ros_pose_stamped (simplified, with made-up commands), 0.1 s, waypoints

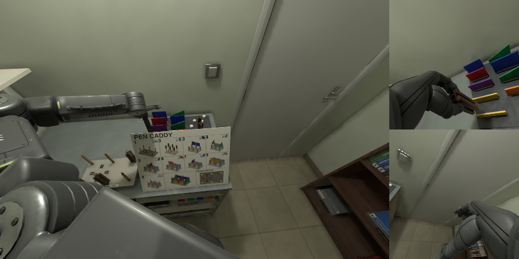R 525 -265 563, 0 0 -100, 100 0 0, 81, tips 13 -10 103, 18 89 104, 3 90 105, -11 90 102, -24 88 86. L 459 439 211, 0 0 -100, -63 -78 0, 19, tips 13 -24 104, 20 -55 105, 6 -55 105, -9 -35 47, -18 -35 43. Base. Head 23 49. Camera 126 31 677, 61 26 -75, 39 -92 0
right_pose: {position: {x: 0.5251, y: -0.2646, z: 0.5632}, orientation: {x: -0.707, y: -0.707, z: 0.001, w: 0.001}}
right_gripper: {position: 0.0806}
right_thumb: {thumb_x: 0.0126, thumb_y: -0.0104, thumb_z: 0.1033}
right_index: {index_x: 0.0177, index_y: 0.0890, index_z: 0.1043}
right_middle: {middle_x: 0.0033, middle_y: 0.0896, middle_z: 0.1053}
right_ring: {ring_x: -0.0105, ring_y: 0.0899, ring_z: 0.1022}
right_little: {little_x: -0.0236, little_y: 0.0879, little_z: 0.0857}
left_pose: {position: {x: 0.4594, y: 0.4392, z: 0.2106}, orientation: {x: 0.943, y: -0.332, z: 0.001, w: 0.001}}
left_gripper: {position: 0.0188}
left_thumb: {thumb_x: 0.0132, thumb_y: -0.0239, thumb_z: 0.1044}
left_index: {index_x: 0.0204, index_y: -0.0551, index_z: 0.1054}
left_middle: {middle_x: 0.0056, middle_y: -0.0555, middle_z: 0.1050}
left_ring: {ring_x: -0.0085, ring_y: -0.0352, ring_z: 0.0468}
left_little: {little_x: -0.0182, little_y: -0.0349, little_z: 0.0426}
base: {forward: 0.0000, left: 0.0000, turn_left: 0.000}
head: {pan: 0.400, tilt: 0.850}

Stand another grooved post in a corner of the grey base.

right_pose: {position: {x: 0.5252, y: -0.2648, z: 0.5632}, orientation: {x: -0.707, y: -0.707, z: 0.000, w: 0.000}}
left_pose: {position: {x: 0.4263, y: 0.4766, z: 0.2181}, orientation: {x: 0.954, y: -0.299, z: 0.000, w: 0.000}}
left_gripper: {position: 0.0046}
left_thumb: {thumb_x: 0.0147, thumb_y: -0.0382, thumb_z: 0.1002}
left_index: {index_x: 0.0193, index_y: -0.0472, index_z: 0.1033}
left_middle: {middle_x: 0.0055, middle_y: -0.0495, middle_z: 0.1028}
left_ring: {ring_x: -0.0088, ring_y: -0.0350, ring_z: 0.0470}
left_little: {little_x: -0.0179, little_y: -0.0349, little_z: 0.0426}
base: {forward: 0.0001, left: -0.0001, turn_left: 0.000}
